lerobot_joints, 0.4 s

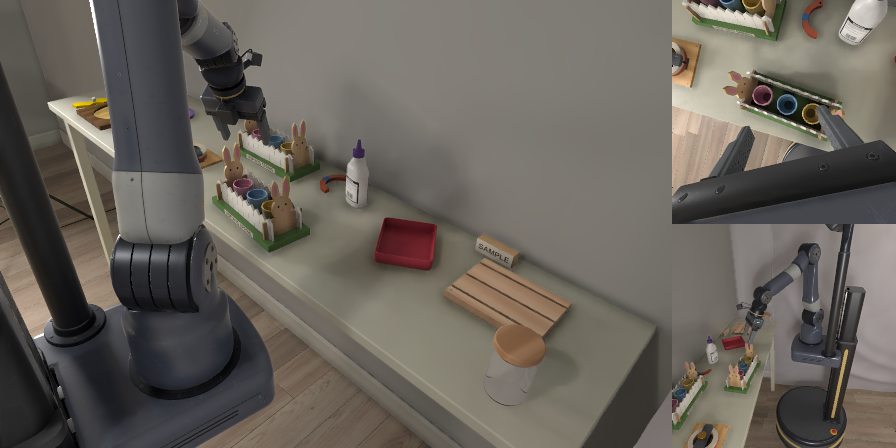R joints -52 17 99 -8 42 18, 355 344 1070, 31 24 -92, 63 -78 1, 80. Torso joints 534. Base. Camera -64 -529 1501, 50 66 -56, 81 -59 2
{"j1.pos": -52.1, "j2.pos": 16.6, "j3.pos": 98.8, "j4.pos": -8.2, "j5.pos": 42.1, "j6.pos": 17.9, "grip.pos": 73, "t1.pos": 533.6, "forward.pos": 0.0, "left.pos": 0.0, "turn_left.pos": 0.0}

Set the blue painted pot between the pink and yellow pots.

{"done": true}
